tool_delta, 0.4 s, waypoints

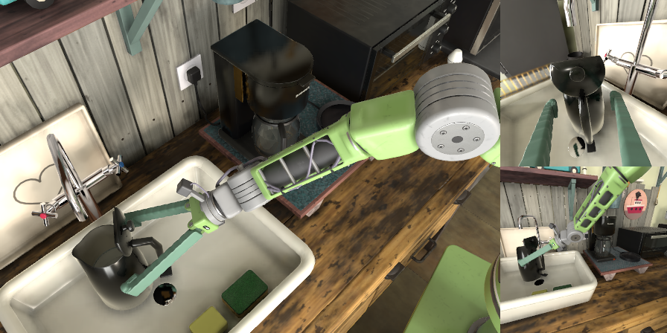R -279 881 442, -84 51 -19, -21 0 98, 140. Camera 966, -2 79 61, 100 2 0

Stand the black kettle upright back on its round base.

R501501541499501500500
